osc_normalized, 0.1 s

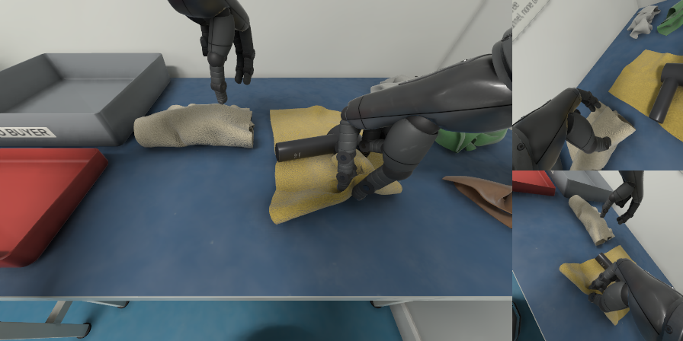R 466 -117 862, -10 0 -100, 88 47 -9, 0, tips 17 35 125, 25 50 126, 6 50 126, -10 43 56, -22 42 51. L 639 38 903, 0 0 -100, -93 37 0, 60, tips 15 -9 125, 23 -84 125, 7 -84 125, -10 -41 66, -21 -39 60. Base. Head 0 20. Camera 332 0 1033, 66 0 -75, 0 -100 0

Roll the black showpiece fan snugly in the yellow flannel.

[-0.032, 0.003, -0.051, 0.006, 0.001, 0.024, 1.00, 0.000, 0.000, 0.000, 0.000, 0.000, 0.000, 0.000, 0.000, 0.000, 0.000, 0.000, 0.000, 0.000, 0.000, 0.000, 0.000, 0.000, 0.000, 0.000, 0.000, 0.000, -0.24, 0.000, 0.000, 0.000, 0.000, 0.000, 0.000, 0.000, 0.000, 0.000, 0.000, 0.000, 0.000, 0.000, 0.000, 0.000, 0.000, 0.000, 0.000, 0.000, 0.000]
